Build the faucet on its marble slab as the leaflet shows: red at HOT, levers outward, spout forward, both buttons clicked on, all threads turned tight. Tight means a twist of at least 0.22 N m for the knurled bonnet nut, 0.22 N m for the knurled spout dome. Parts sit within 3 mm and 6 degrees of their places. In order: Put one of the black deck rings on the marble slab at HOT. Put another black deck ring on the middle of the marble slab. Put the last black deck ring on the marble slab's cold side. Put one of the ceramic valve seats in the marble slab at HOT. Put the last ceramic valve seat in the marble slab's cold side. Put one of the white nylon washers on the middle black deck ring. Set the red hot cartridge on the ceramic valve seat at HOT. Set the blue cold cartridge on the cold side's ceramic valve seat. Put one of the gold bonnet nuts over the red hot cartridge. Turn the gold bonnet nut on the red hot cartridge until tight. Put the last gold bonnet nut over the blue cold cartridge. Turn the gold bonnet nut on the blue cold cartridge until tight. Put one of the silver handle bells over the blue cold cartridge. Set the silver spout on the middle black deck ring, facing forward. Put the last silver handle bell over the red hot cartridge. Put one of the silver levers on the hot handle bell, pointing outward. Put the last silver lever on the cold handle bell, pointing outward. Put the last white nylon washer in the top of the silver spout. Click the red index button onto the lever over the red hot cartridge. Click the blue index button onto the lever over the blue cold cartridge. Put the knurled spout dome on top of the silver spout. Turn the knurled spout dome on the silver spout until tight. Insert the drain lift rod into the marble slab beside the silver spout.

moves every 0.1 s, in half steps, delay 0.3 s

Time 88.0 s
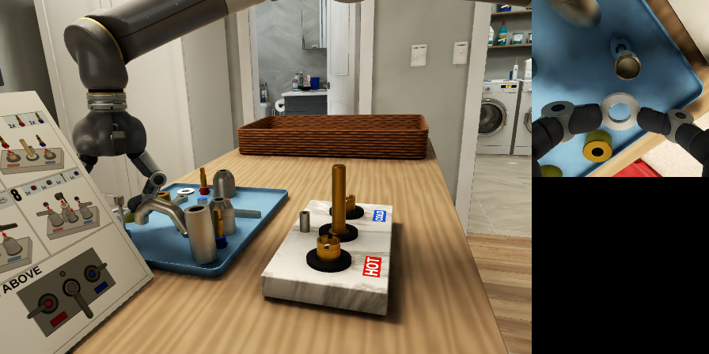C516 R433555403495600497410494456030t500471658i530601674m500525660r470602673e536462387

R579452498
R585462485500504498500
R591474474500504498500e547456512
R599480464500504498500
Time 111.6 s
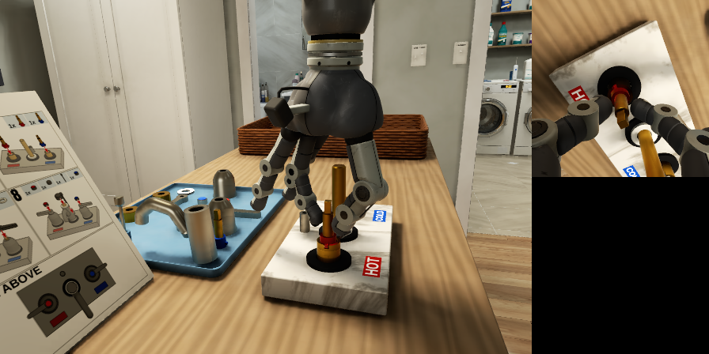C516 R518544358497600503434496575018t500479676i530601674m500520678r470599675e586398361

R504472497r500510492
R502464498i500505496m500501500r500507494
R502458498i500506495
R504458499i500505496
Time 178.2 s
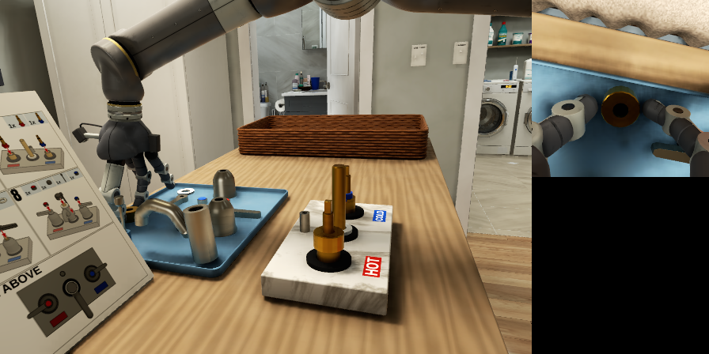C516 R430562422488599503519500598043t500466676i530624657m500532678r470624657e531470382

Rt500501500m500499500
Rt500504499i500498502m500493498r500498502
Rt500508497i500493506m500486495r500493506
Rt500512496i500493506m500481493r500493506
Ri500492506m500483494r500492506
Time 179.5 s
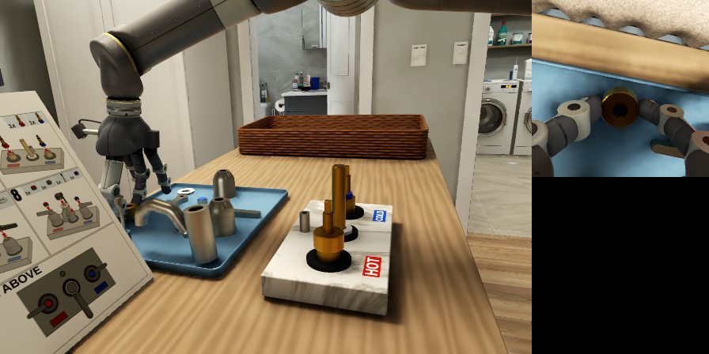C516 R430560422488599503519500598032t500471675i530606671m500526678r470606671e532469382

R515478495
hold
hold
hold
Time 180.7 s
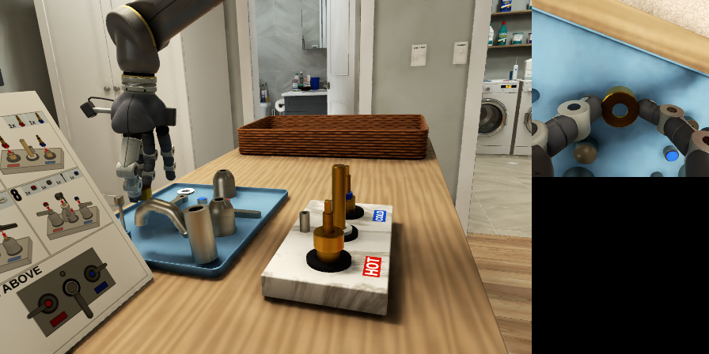C516 R440550419487599501501499600032t500471675i530598675m500526678r470598675e539449384

R608470477500446498500
R615468474500442498500
R617468471500440498500e565460523
R617468473498440498500e565466521
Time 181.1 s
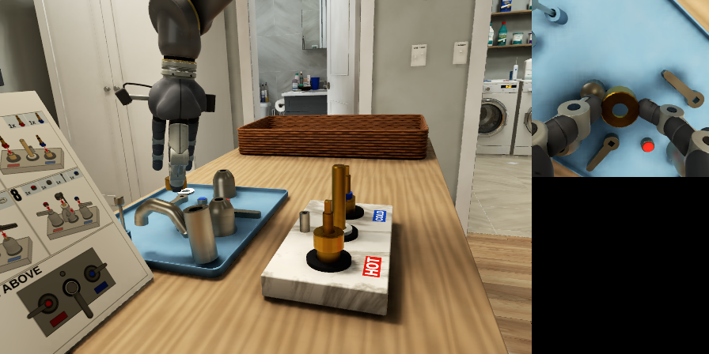C516 R459544415486599497467498594032t500471675i530598675m500526678r470598675e554431387

R617468475498440498500e563470511
R617468473498440498500e560472506
R617468471497440496500e557474502
R617470473499440496500e554476497
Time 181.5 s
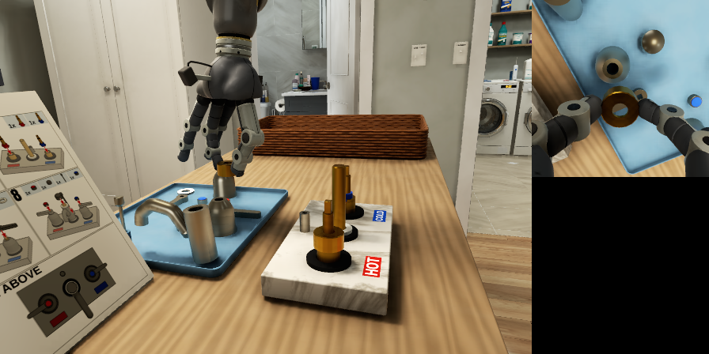C516 R485537410488599492428497569032t500471675i530598675m500526678r470598675e574415388

R611478474498444498500e547482492
R601486476498448498500e539488493
R588494480498454498500
R574500483498462498500
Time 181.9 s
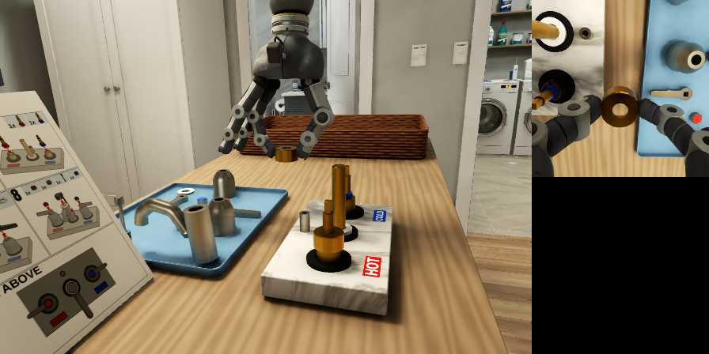C516 R511531404493599489404497529032t500471675i530598675m500526678r470598675e593404383

R554506486498474498500
R537510489498482498500
R519506495
R508500499500498498500
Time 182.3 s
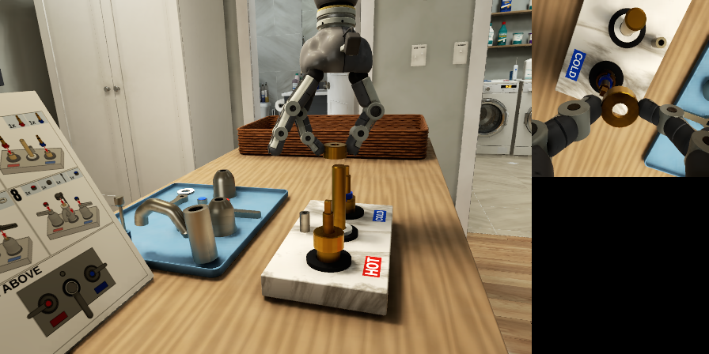C516 R529530399497599487400497497032t500471675i530598675m500526678r470598675e604398376

hold
R502500498
hold
R504508499
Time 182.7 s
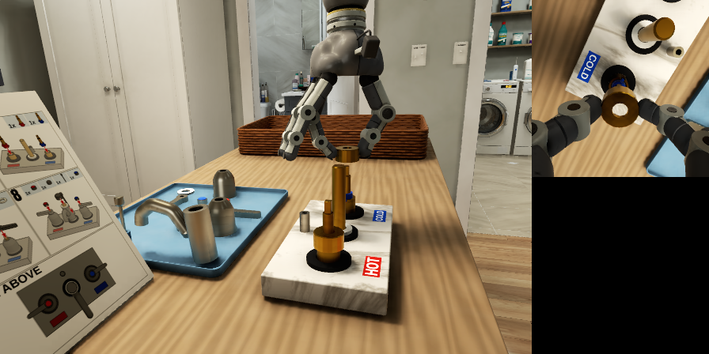C516 R532531399499599486400498491032t500471675i530598675m500526678r470598675e605398375

R504518497
R504526497
R502530500
R504530497
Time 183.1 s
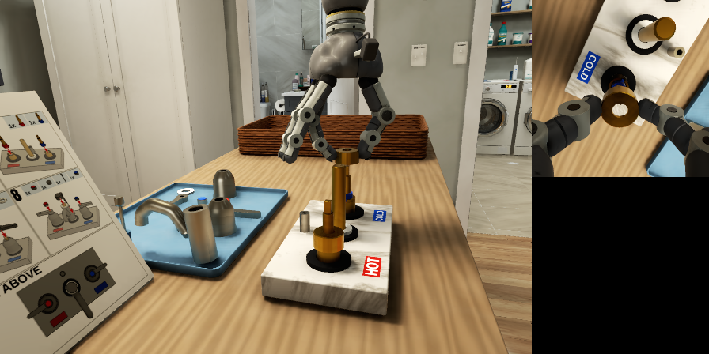C516 R532533399499599486400498491032t500471675i530598675m500526678r470598675e605398376

R504526497
R504520497
R504512499502500502500
R504506499
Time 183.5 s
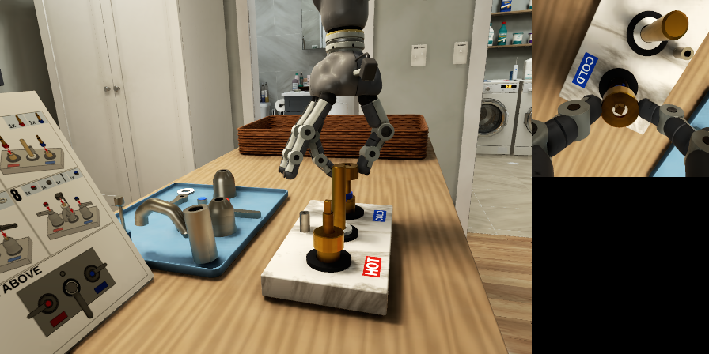C516 R532539398500599486400498491032t500471675i530598675m500526678r470598675e603401381

R502502498
R502502500
R502502500
R504502499
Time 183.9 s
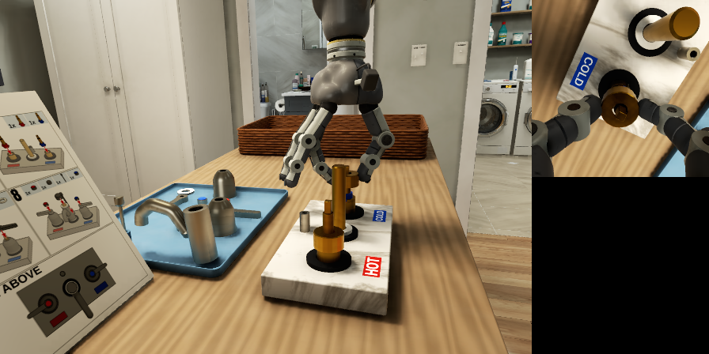C516 R532542398499599487400498491032t500471675i530598675m500526678r470598675e602402382

R504502497
R502502498
R502502500
R504504499
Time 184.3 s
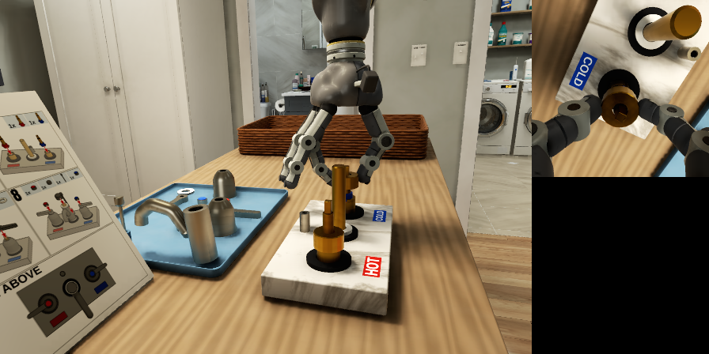C516 R532543399499599487400498491032t500471675i530598675m500526678r470598675e601402383

hold
hold
R502500500
hold
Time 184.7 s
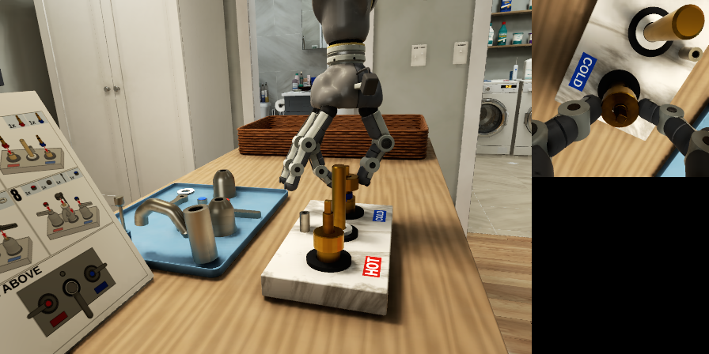C516 R532543398499599487400498491032t500471675i530598675m500526678r470598675e601402383

hold
R502508498
R502514498
R502516500
R504512499
R504508497
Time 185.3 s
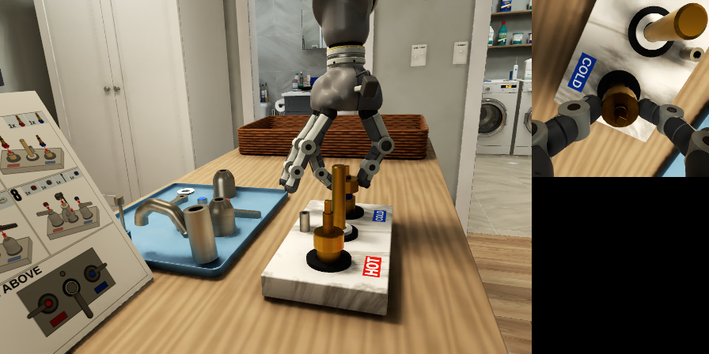C516 R532545398499599487400498491032t500471675i530598675m500526678r470598675e600402384

R502504498
R502504500
R502504500
R504504499
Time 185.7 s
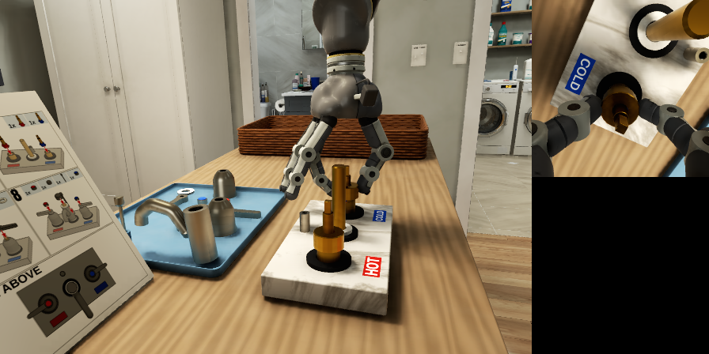C516 R532547398499599487400498491032t500471675i530598675m500526678r470598675e599404386

R504504499
hold
hold
R502502500498510500500t500515495i500499500m500475490r500499500
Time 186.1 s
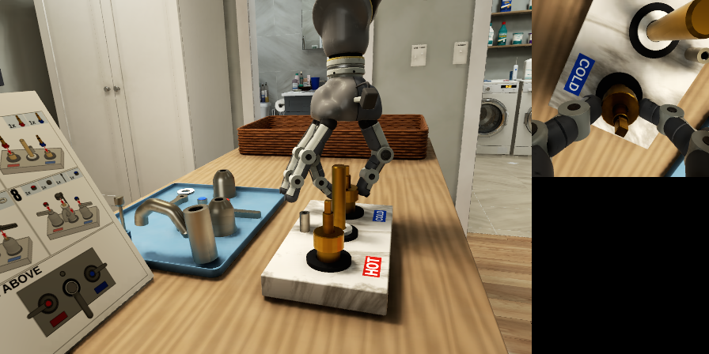C516 R532548399499599487400498491032t500471675i530598675m500526678r470598675e599404387

R502502500494522503500t500516495m500474490
R504500501492526503500t500517495i500499500m500473490r500498500
R504500501492530503500i500497501r500497501
R502502500495558497500
R502500500494586489500
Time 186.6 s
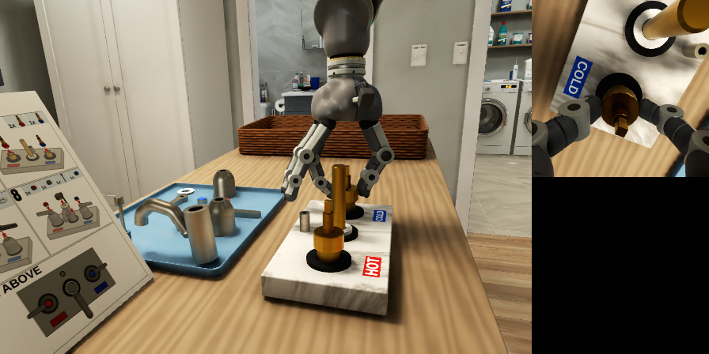C516 R532548399497599485400497499032t500471675i530597675m500526678r470597675e599404387

R502500500493596485500
R504502501495598485500e465506496
R504502499495598485500
R504502499493600483500
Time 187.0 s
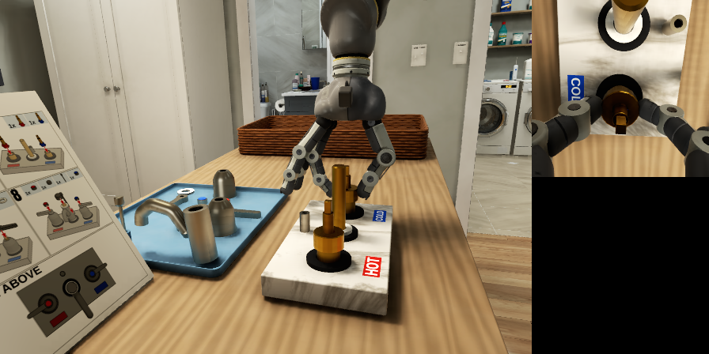C516 R532548399493598483414503551032t500471676i530595676m500526678r470595676e598403383

R506502499493600483500
R506502497493598483500m500476491
R506502497491598483500
R504502497491598485500
